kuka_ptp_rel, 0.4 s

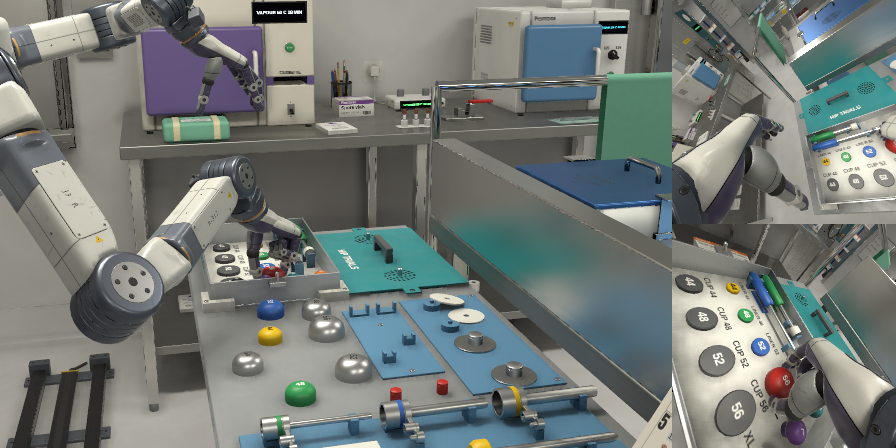R joints 20 37 -32 116 30 -75 23, 510 -171 21, 0 0 -100, 94 34 0, 28, tips 15 17 124, 15 75 125, 6 45 62, -10 43 56, -22 42 51. L joints 98 27 -80 112 65 -96 82, 520 31 293, 0 0 -100, -100 0 0, 96, tips 15 12 123, 21 -106 124, 4 -106 125, -13 -107 122, -28 -104 102. Torso joints 731. Base. Camera -30 -1433 526, 45 85 -29, 88 -47 -1

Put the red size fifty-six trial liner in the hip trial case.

R: PTP_REL {A1 -0.02, A2 -0.01, A3 -0.03, A4 -0.02, A5 -0.04, A6 0.05, A7 0.01}
R: GRIP(33.0)
R: SET_thumb({thumb_x -0.2, thumb_y -13.8, thumb_z 1.6})
R: SET_index({index_x -1.0, index_y 14.3, index_z 1.9})
